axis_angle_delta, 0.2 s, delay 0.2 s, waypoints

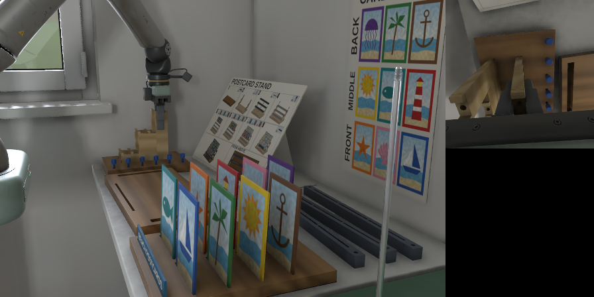R 499 300 131, 0 0 -100, -1 -100 0, 14. Base. Camera 223 -973 348, 34 91 -22, 94 -35 0

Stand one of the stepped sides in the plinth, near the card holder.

position: 0.0 0.0 1.9; rotation: 0.06 -0.18 0.98 0.5; gripper: 0.0
